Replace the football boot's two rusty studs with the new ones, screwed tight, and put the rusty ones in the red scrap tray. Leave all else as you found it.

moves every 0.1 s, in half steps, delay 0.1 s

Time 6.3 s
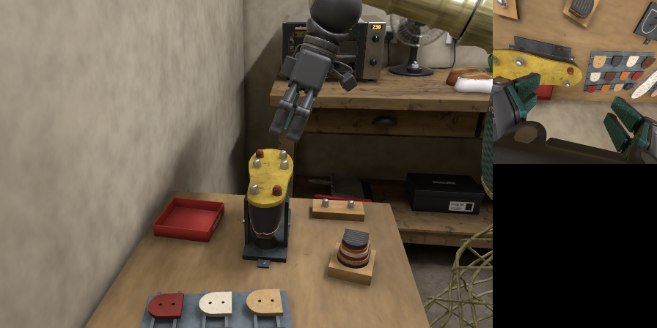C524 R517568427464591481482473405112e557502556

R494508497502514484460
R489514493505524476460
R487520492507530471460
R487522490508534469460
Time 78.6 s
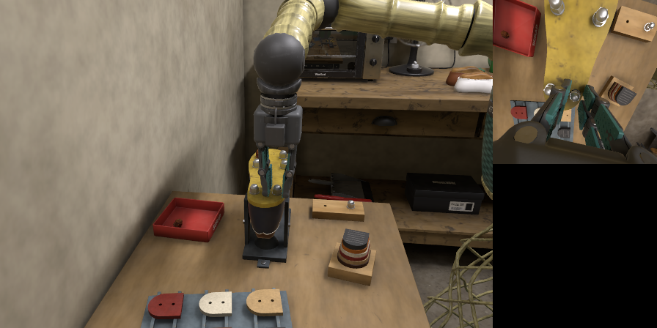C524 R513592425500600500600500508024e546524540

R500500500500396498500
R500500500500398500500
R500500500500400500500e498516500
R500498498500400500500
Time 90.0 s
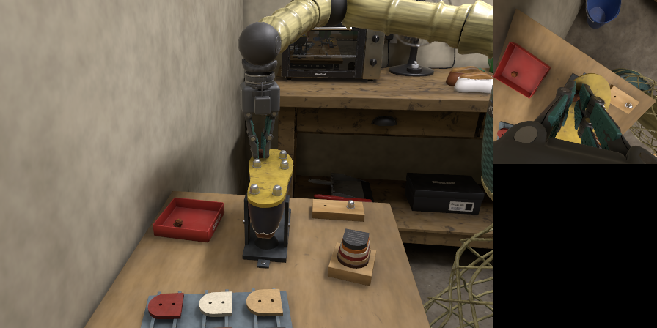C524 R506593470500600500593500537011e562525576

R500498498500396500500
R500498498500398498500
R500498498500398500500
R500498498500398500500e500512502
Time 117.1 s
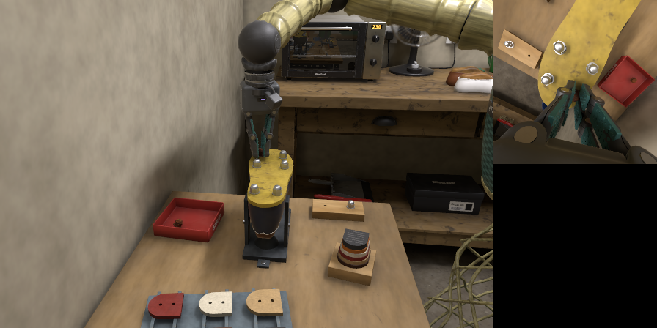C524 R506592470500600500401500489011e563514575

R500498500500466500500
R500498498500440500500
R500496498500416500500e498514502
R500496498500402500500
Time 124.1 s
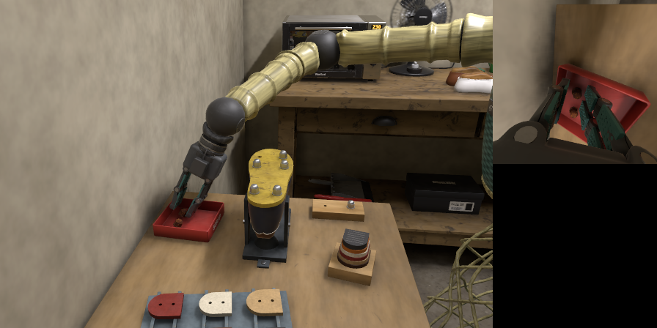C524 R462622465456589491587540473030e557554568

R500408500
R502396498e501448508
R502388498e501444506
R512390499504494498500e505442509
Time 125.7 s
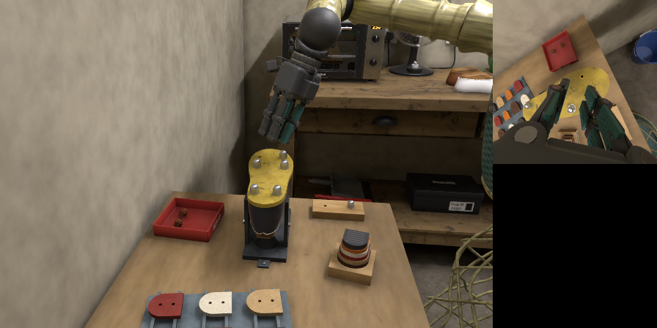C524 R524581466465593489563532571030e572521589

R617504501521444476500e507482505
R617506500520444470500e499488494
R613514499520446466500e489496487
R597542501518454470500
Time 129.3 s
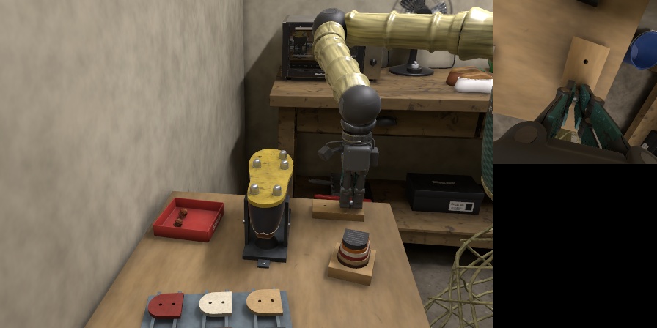C524 R560624465500600500516500599011e566541583

R502460500
R500440500
R500418498e505450505
R498404500500498500500e509444507
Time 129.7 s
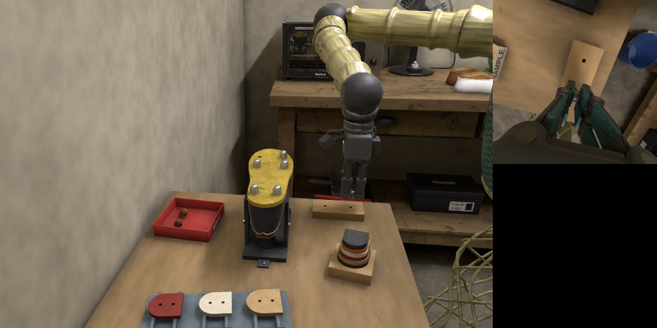C524 R560614465500600500516500599011e567533584

R492394501500496502500e511438505
R470396502499488512500e515438508
R439414503497476524500e518452514
R411436506497464530500e520468518
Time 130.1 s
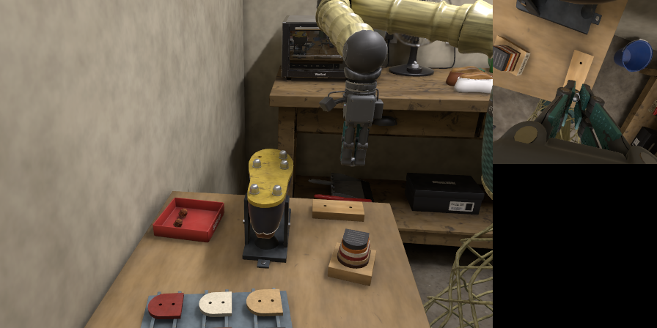C524 R555592466494600499509502600011e570521587

R396460508497458530500e518486516
R386472509501454524500e512494516
R386476509507454513500e500496500
R388476507510454497500e486492480
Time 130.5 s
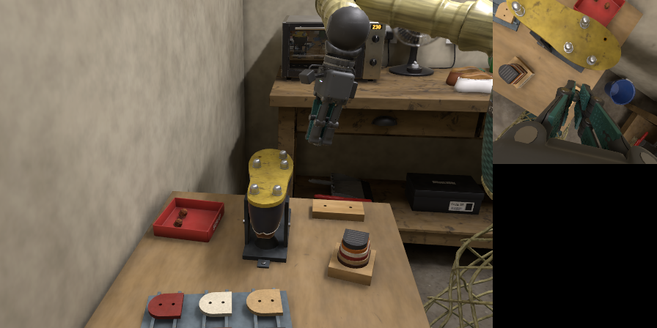C524 R533583468477597493477501597011e572519589

R388478507514454482500e470494460
R398492508513458473500
R421520507511466473500
R449542504510478481500
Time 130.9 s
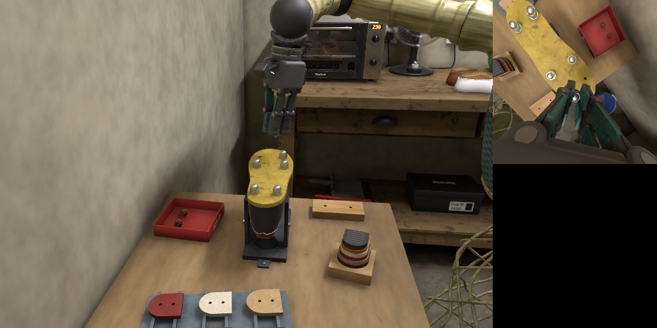C524 R509581470496600498445500584011e565519579

R476548501505490491500
R494542501
R500528500
R502518500
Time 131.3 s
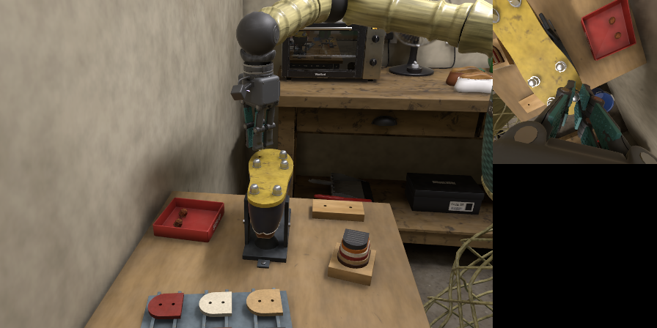C524 R506589470501600500441500581011e562523576

R500514498
R500512498
R500510500
R500508500
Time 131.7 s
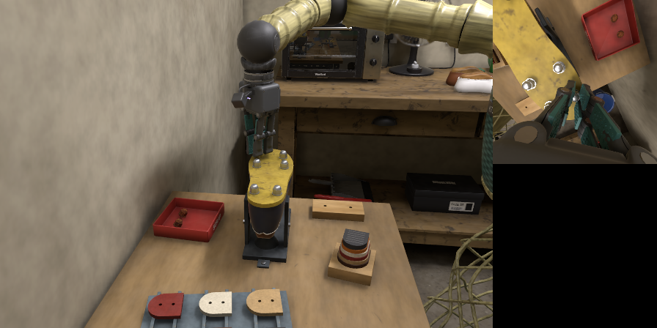C524 R506592470500600500441500581011e562524576

hold
hold
R500508500500526500500e498506498
R500508500502556500500e498504498
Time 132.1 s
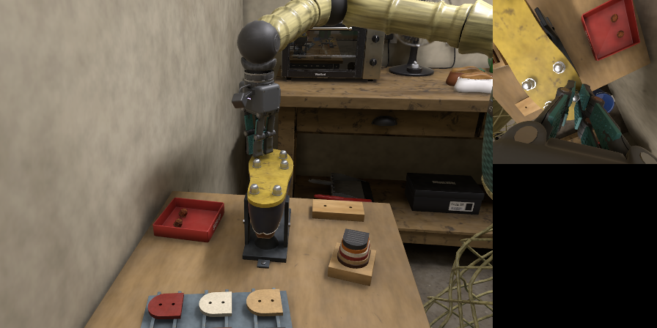C524 R506592470500600500453500588011e562524576

R500506500502580500500e500498500
R500506500500596500500
R500504500500606500500
R500504500500608500500
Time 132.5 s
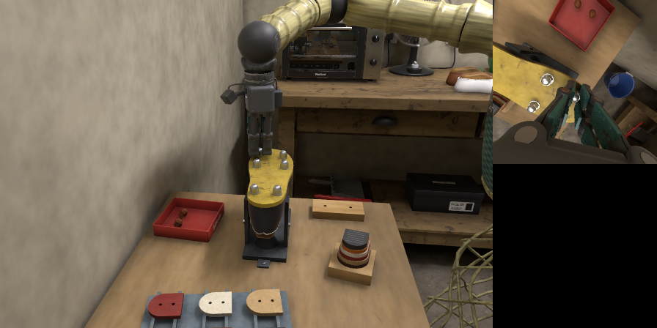C524 R506592470500600500521500598011e562522576

R500504498500608500500e500492498
R500502498502606500500
R500502500500606500500
R500502500500606500500e502490500
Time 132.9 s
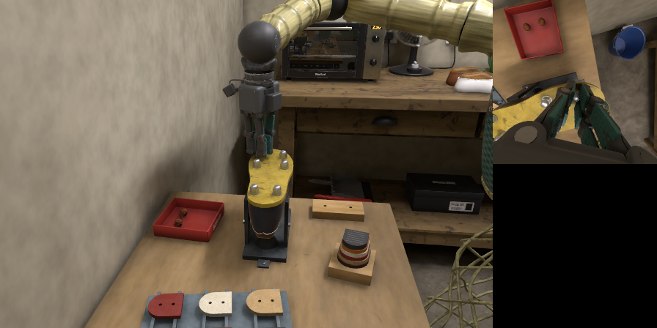C524 R506592470500600500579500562011e563519576

R500500500500606500500
R500500500500606500500
R500500498500606500500e500486496
R500500498500606500500
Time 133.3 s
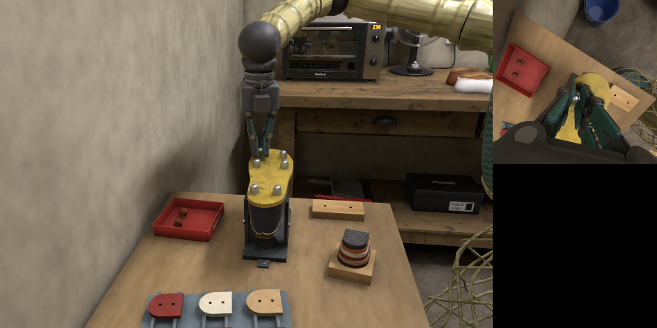C524 R506592470500600499599500488011e563516575

R500500498500606500500
R500500500500606500500e501484494
R500500500500606500500
R500498500500606500500
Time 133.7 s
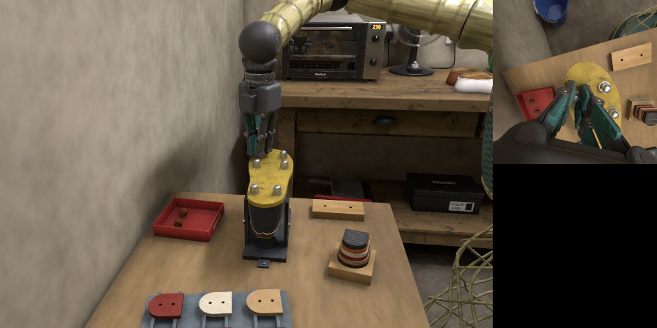C524 R506592470499600500562500421011e563513575

R500498498500606500500e501482494
R500498498500606500500
R500496498500604500500
R500496500500606500500e501480492
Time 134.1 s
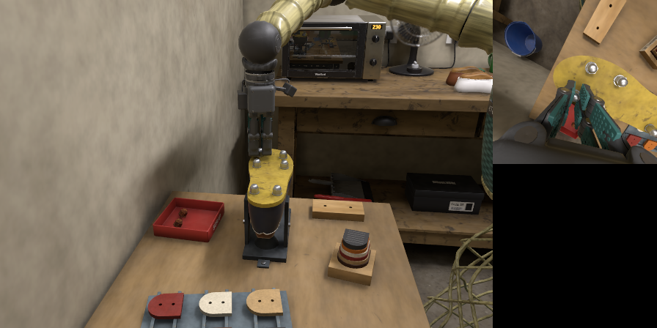C524 R506592470499600500478500402011e564508573

R500496498500606500500
R500494500500606500500
R500494498500606498500
R500494498500604498500e503476490
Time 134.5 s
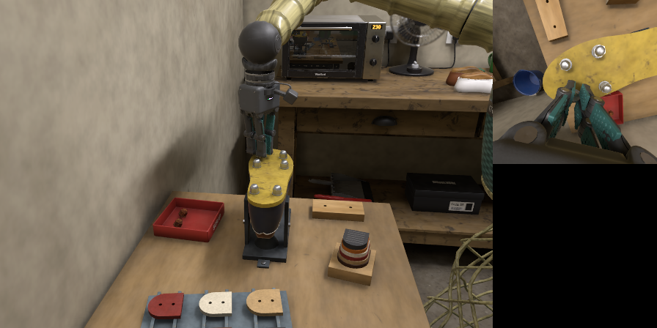C524 R506592470500600500421500439011e564503571

R500492500500590500500
R500492500502574500500
R500492500502546500500e501488494
hold
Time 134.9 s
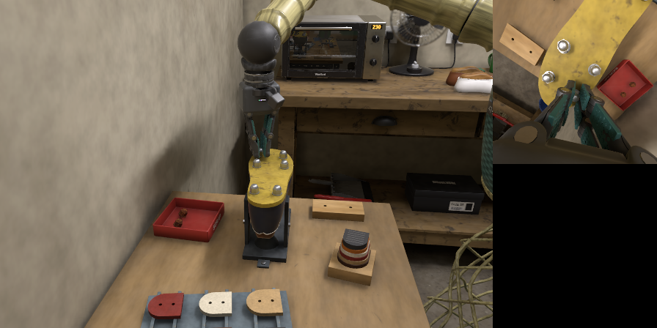C524 R506592470500600500401500490011e564500570

hold
R500496498500492500512
R500498498500482500500
R500500500500470500500
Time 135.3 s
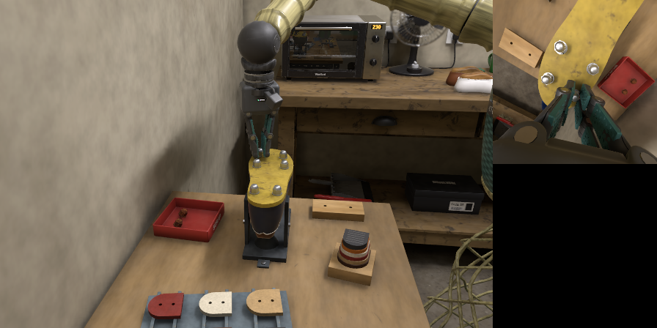C524 R506591470500600500402500481023e564500570

R502504500500456500500
R502502500500430500500
R502500500500408500500
R500500500500396500500e497530512
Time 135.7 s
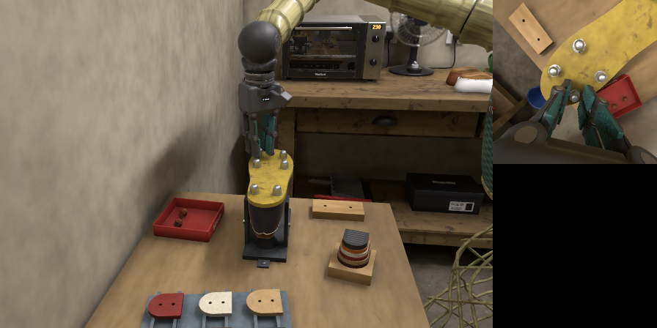C524 R506592470500600500427500431023e564503571

R500500500500394500500
R500502500500396500500
R500500498500396500500
R500500498500396500500e499524510
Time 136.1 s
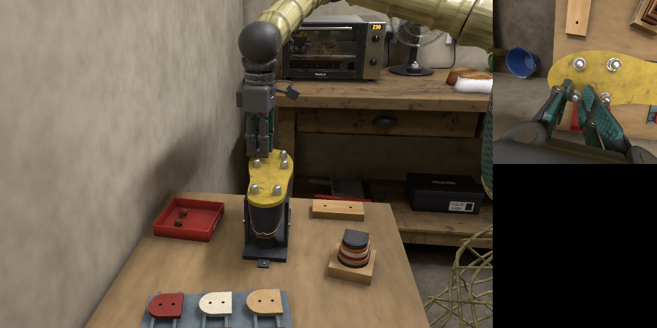C524 R506592470500600500497500400023e563508573

R500500500498394500500
R500500500500394500500
R500498500500396500500
R500500498500396500500e498520504
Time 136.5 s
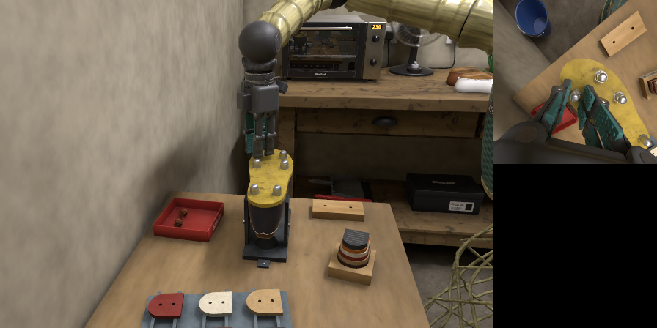C524 R506592470499600500561500421023e563512574

R500502500500394500500
R500500500500394500500
R500498500500394500500e498520504
R500500498500396500500
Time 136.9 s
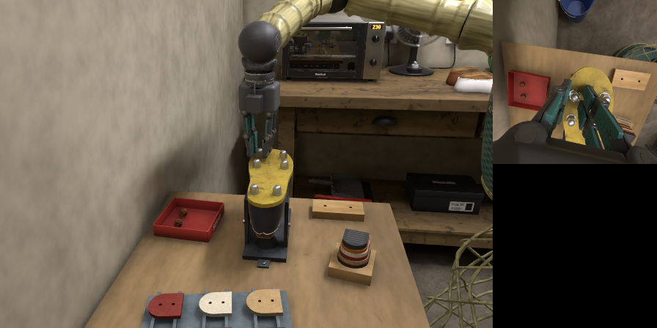C524 R506592470500600500599500488023e563516575

R500502500500396498500
R500500500500396500500
R502500498500394500500e500518504
R502498498500394500500
